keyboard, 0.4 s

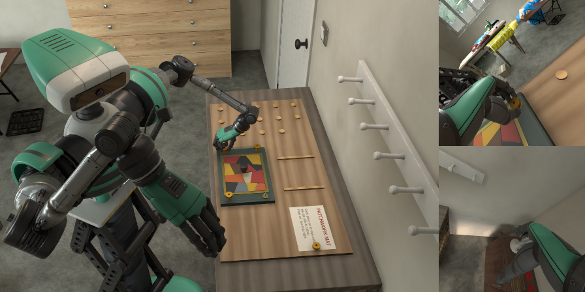R -73 630 495, 0 100 0, 89 0 -45, 96, tips 15 -12 123, 21 106 124, 4 106 125, -13 107 122, -28 104 102. L -21 1259 1416, -5 100 0, 100 5 -7, 19, tips 17 -30 125, 24 -66 126, 6 -62 125, -10 -43 56, -22 -42 51. Base. Camera 1319, -2 66 75, 100 4 0

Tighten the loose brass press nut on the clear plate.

L> f1 s2 q1 x15 thumb -1 0 -1 middle 0 -1 0
